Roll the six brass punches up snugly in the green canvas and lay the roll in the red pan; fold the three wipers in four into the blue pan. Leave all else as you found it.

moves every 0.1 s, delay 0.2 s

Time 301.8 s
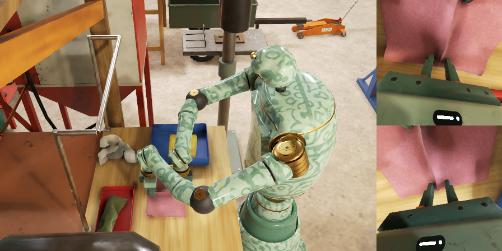C541 R492803496500600500500500600027e509736566 L463803497500600500500500400027e512744443

R500502500500500499496 L501501500500500500496
hold
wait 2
R501502500500500500495 L500502500500500499495
hold
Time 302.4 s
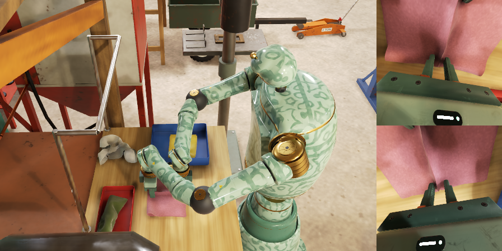C541 R492803496500600500500500600024e509736566 L463803497500600500500500400024e512744443

L500501500500500500500
hold
R500502501500500500496 L501502500500500500496
hold
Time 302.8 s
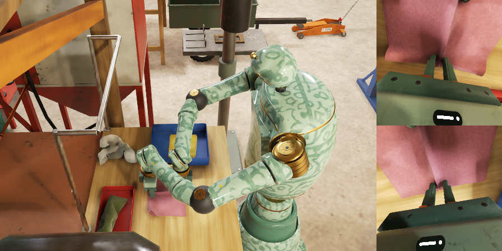C541 R492803496500600500500500600019e509736566 L463803497500600500500500400019e512744443

hold
hold
R501502500500500500495 L500501500500500500495
hold
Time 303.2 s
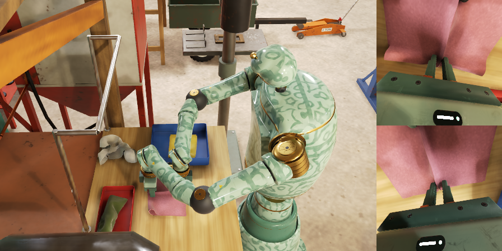C541 R492803497500600500500500600011e509736566 L463803497500600500500500400011e512744443

hold
hold
R500502500500500500497 L501501500500500500497
hold
hold
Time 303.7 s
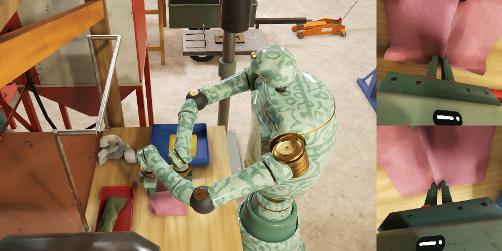C541 R492803496500600500500500600008e509736566 L463803497500600500500500400007e512744443

hold
R501502501501500500497 L500501500500500500497
hold
R500502501500500499503 L500501500500500499505
hold
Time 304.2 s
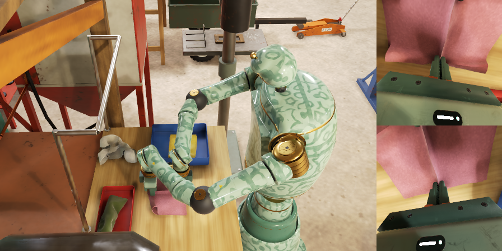C541 R492803496499600500500500600004e509736566 L463803497500600500500500400002e512744443

L500501500500500500500
L500501500500500500497
R500500500 L500500500
L500500500500500500505
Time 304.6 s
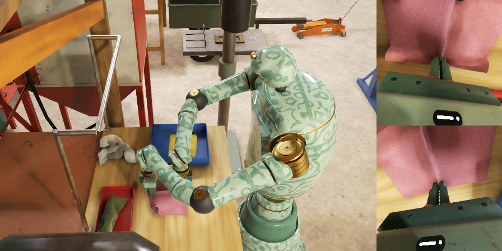C541 R492803496500600500500500600004e509736566 L463803497500600500500500400004e512744443

hold
hold
hold
hold
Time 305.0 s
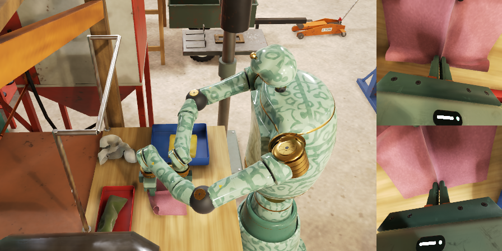C541 R492802496500600500500500600004e509736566 L463803497500600500500500400004e512744443

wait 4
R501500500500500500495 L500500500500500500495
hold
hold
hold
R501499501 L501499500
R501497501 L501497500
R501494500 L500494500
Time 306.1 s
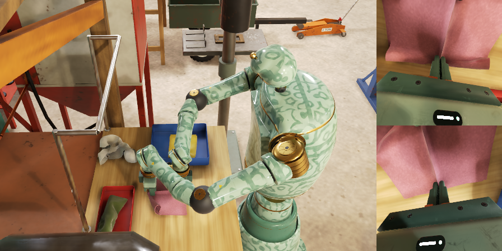C541 R492802497500600500500500600003e509736566 L463803497500600500500500400002e512744443

R501492500 L500491500
R500490500 L500490500
R500489500 L500490500
R501489500 L501489500
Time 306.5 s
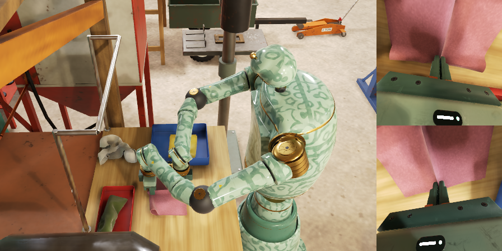C541 R492799497500600500500500600003e508734566 L462800497500600500500500400002e511742443

R501489500 L501488500
R500488500 L500488500
R500487500 L500487499
R501486500 L500486500
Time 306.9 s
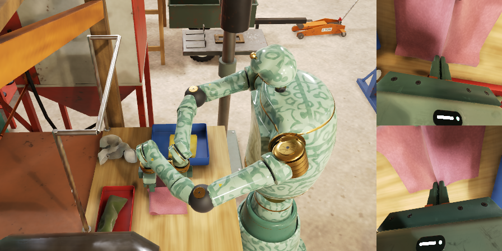C541 R492795497500600500500500600003e508731567 L463795497500600500500500400002e510740442

R501484499 L500485500
R501484500 L501484500
R501484500 L500484500
R500490500 L500490500
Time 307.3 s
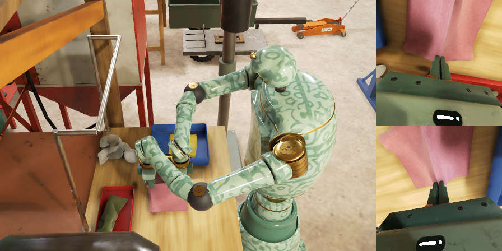C541 R492788496500600500500500600003e507727567 L462789497500600500500500400002e510736441

hold
hold
hold
R501489500 L500488501
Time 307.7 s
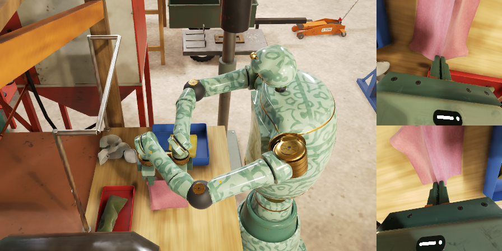C541 R492785496500600500500500600003e507725567 L462786496500600500500500400002e509735441

R501478501500499501500 L500477501500499500500
R501475502 L500474500
R500475502500499500500 L500476501500499500500
R500477502500499499500 L500478501500499500500
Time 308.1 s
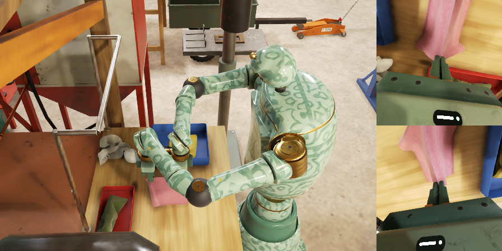C541 R492776497499600500499500600003e506720568 L462777497500600500501500400002e508730441

R500480502500499499500 L501480501499499500500
R500482503500498500500 L501481501499498500500
R500483504500498500500 L500483502500498500500
R500486506501494500500 L500486503501494500500
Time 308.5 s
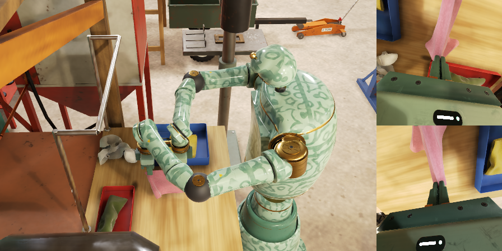C541 R492769498500600500497500600003e506714569 L462769497500600499503499400002e507724441

R499487509502490500500 L500487505502490501500
R499488514502488501500 L501488507502488501500
R499488520502487501500 L501488509502487501500
R498488524502487501500e498496520 L501488512502487501500
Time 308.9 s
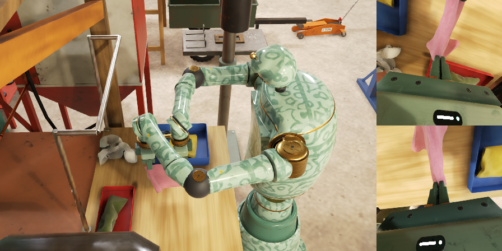C541 R492763502499600502484498599003e506710572 L462763499499600502516502401002e507719442

R497489526503488500500e498499520 L501489513503488501500
R497491528503488500500 L501490514503488500500
R496491529503488501500 L501491514502488500500
R496492531503488501500 L502492515502488501500
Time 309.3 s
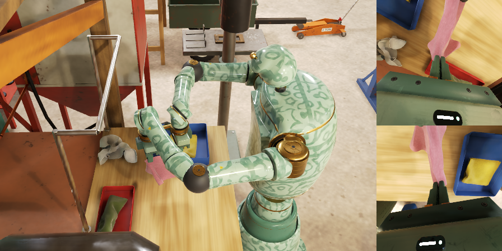C541 R491758513497600504466495594003e505709582 L463759505498600505534506406002e506716444

R497494530503488500500 L502494515502487501500
R496496528503487500500 L502495515502487501500
R495497527502487501500 L501497515502488501500
R495498527503487503500 L502498515503488503500
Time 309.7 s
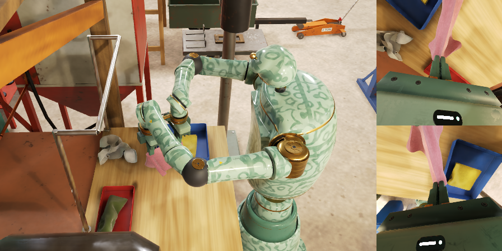C541 R489755527495600508448491585003e506708593 L463756511495600508552509415002e506713447

R495500526504487504500e503507520 L503499516503487505500
R494500526504487505500e504510521 L503499516503486506500
R492500527503487506500 L504500517503486506500
R492500528503487505500 L505500518504487506500
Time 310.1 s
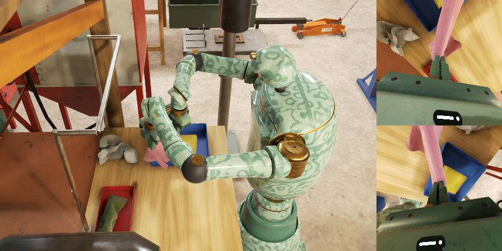C541 R486755540486598510431483571003e507711603 L464756519486598511569517430002e505712449

R492500528504486505500 L506500519504487505500
R492501527504486506500 L506500518503487505500
R491501527504487506500 L507500519503486506500
R491500527504487506500e510517522 L507500519503486506500
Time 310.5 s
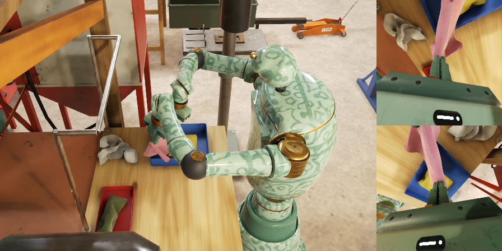C541 R482755551477597511421474556003e511716614 L466756526477597512579526444002e505710452

R491500526503487506500e512519522 L507501518503487505500
R491501524503486505500e513518522 L506501517503487505500
R492501522504486505500e513518519 L506501516503487506500
R493501520504487506500 L505501515503486506500
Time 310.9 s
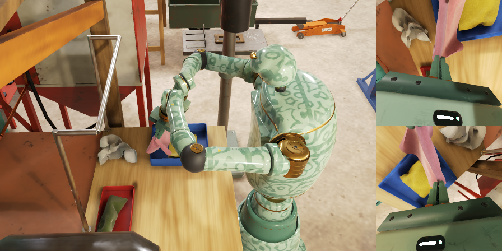C541 R478756562466594510414465537003e516723624 L469757535466594510586535463002e505708458

R493501518503487506500 L503500513503486505500
R493502515503487506500 L502501511503487505500
R493502513503488506500 L501501510503487506500
R494502510503491508500 L499502509502491508500
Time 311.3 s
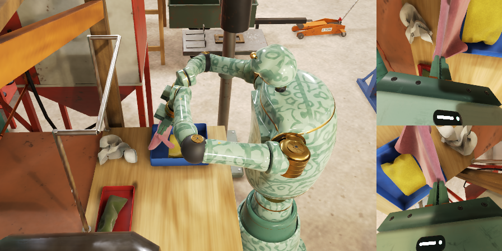C541 R475757570457590506412456517003e522731631 L471757541457590507588544483002e505705465

R495503509502495510500 L498503508501496509500
R495505509501497510500 L499506507500497510500
R495507508500497510500 L499507506500497510500
R496509508500497510500 L498508506500498510500
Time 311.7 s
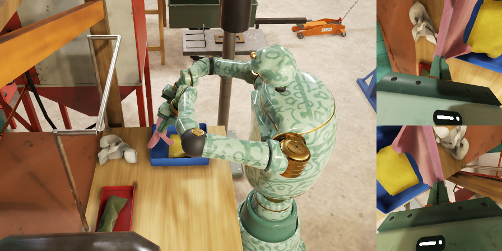C541 R472759575443582504418443506003e528739635 L470759545443582504582557494002e505705470

R496510507501498511500 L498510505501497510500
R496511506501498511500e518519507 L499511505501497510500
R496512505500497510500 L499512504500497510500
R496512503500497510500 L498512503500498510500
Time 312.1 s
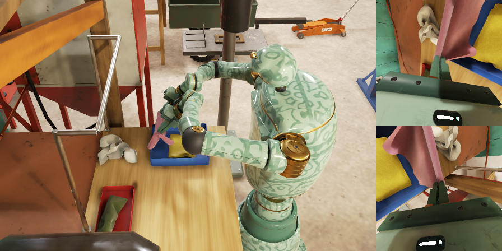C541 R470763578433574502426432503003e536747639 L469763548433574503574567497002e506707475

R497512502501498510500 L498512502500498510500
R499507501500499506500 L500507501500498506500
R500502500 L500502500
hold
